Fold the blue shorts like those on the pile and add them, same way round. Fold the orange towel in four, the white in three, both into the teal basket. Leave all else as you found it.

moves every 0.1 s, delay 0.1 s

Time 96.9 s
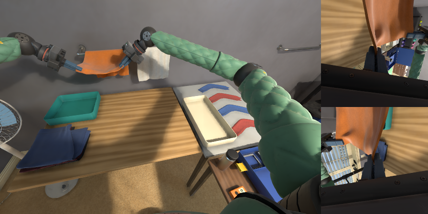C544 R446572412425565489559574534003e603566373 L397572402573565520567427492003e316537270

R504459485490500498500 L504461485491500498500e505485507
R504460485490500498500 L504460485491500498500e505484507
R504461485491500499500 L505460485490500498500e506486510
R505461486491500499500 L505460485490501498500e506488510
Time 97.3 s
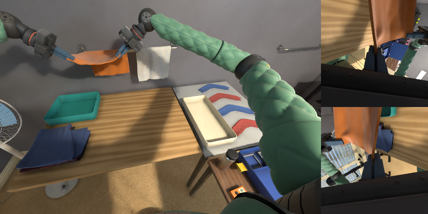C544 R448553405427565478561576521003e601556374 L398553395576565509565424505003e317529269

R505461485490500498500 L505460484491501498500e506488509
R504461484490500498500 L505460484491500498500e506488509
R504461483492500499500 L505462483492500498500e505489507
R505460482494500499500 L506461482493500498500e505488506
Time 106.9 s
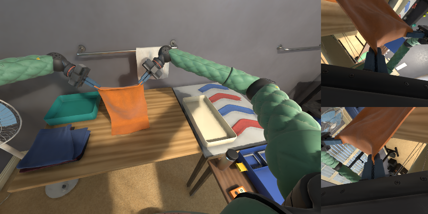C544 R472593399432556453567573490003e619580363 L420593389581556483558427535003e322541284

R498517518 L498517517501500501500e513508525
R498518517501500500500 L498517518e513506523
R498517517 L498517518501499500500
R497519517501500500500 L498519517
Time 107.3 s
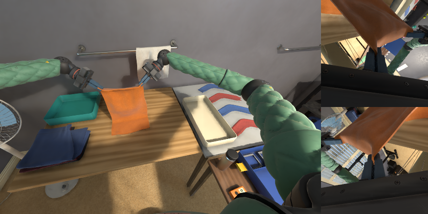C544 R470601407432557453567573491003e614583365 L418601397581557484558426534003e325543291

R497519517502501500500 L497519517502500501500
R497519516503501500500 L498519516
R498519515503500501500e483508504 L498519515503499501500
R498519515503500501500 L498519514504499501500
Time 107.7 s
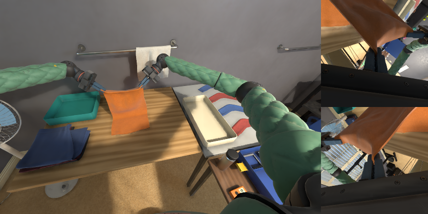C544 R469611415432558455567574494003e610586365 L417610405580558486559426532003e329548296

R498518513504501501500 L498518512503500501500
R499516510 L499515510503500501500
R500511507502500500500 L500510507
R500505504502500500500 L500505504
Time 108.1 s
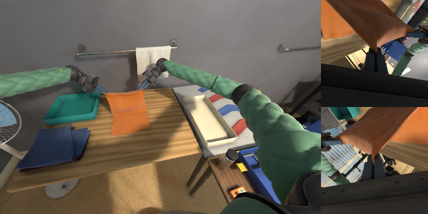C544 R468618420431559458566575496003e607589365 L416618409580559488560425529003e331551299

L501501501
hold
L501498499
hold
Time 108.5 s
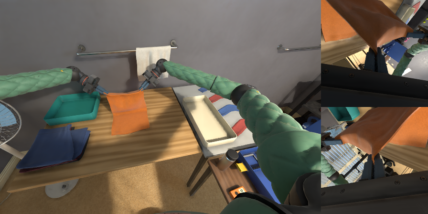C544 R468619421431560459566575497003e607590366 L416619410580559488560425529003e331552300

hold
hold
L501498499501500500500
hold
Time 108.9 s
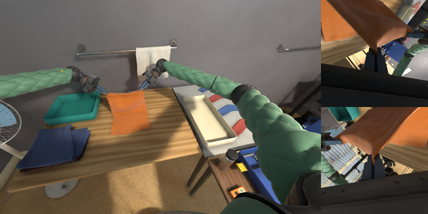C544 R468619421431560459566575497003e607590366 L416619410580559489560425528003e331552300

hold
hold
hold
hold
hold
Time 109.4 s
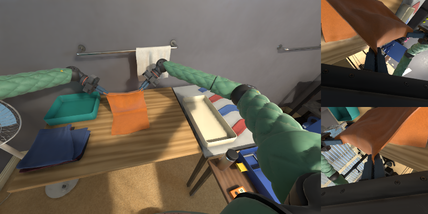C544 R468619421431560459566575497003e607590366 L416619410580559489560425528003e331552300

hold
R501501499 L501501499
R502505499501500501500 L501504499
R502511499 L502510498502500501500
R502515498502500501500 L502515497503500501500
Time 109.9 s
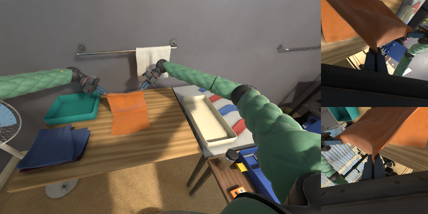C544 R468621421431559459566575498003e607591365 L416621410580559489560425528003e331554300

R502519495503500501500e495509499 L502519495503499501500
R503520492503500501500 L503520492
R505518487 L504518488502500500500
R506517483502500500500 L505517483502500500500e500509499
